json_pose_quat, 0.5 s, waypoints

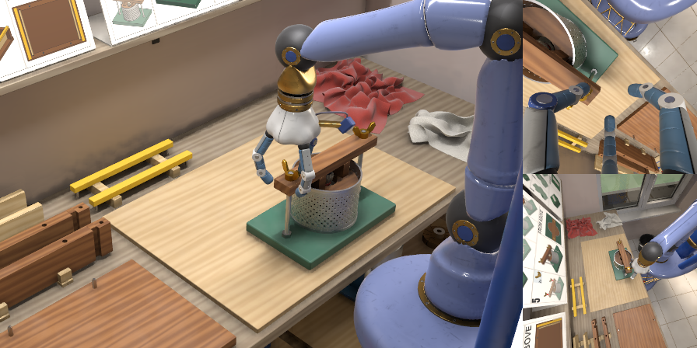R 370 117 205, 0 0 -100, -11 99 0, 62, tips 0 -41 147, 33 19 147, -33 19 147. Base. Camera -342 1075 1020, 52 -64 -56, -76 -65 3
{"arm": {"position": [0.370, 0.117, 0.205], "rotation": [0.002, 0.055, -0.999, 0.000], "gripper": 0.062, "thumb": [0.000, -0.041, 0.147], "index": [0.033, 0.019, 0.147], "middle": [-0.033, 0.019, 0.147]}, "base": [0.000, 0.000, 0.000]}

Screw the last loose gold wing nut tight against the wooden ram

{"arm": {"position": [0.403, 0.069, 0.217], "rotation": [0.006, 0.195, -0.981, -0.002], "gripper": 0.060, "thumb": [0.000, -0.039, 0.146], "index": [0.032, 0.019, 0.147]}}
